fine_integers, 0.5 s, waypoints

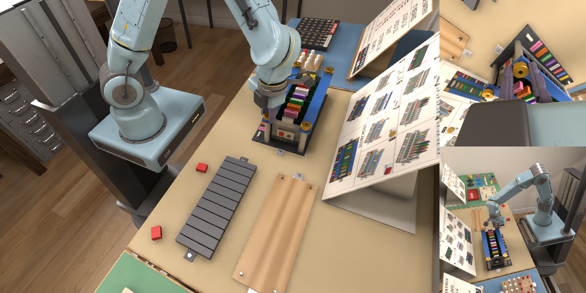R 485 79 111, 0 -1 -100, -82 58 -1, 24. Base. Camera 632 -383 567, -37 53 -76, 88 46 -11
48545,7908,11081,-14410,27914,-143,2394,0,0,0

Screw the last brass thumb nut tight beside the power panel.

47486,7388,11277,1241,31271,-204,15,3,-10,2
